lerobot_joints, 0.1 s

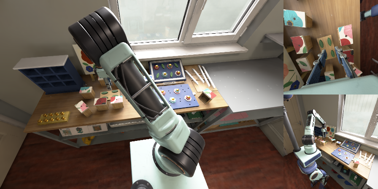R joints -44 44 -20 85 17 54 106, 515 291 166, 0 0 -100, -100 -6 0, 37. Torso joints 374. Base. Head -8 54. Camera -7 125 740, 58 -8 -81, -14 -99 0
{"j1.pos": -44.4, "j2.pos": 43.8, "j3.pos": -20.2, "j4.pos": 85.3, "j5.pos": 17.0, "j6.pos": 53.9, "j7.pos": 105.7, "grip.pos": 27, "t1.pos": 373.6, "forward.pos": 0.0, "left.pos": 0.0, "turn_left.pos": 0.0, "pan.pos": -7.8, "tilt.pos": 54.0}

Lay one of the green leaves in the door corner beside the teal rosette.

{"j1.pos": -43.1, "j2.pos": 45.9, "j3.pos": -19.9, "j4.pos": 82.5, "j5.pos": 17.3, "j6.pos": 54.7, "j7.pos": 105.1, "grip.pos": 27, "t1.pos": 373.5, "forward.pos": 0.0, "left.pos": -0.1, "turn_left.pos": 0.0, "pan.pos": -7.8, "tilt.pos": 54.0}
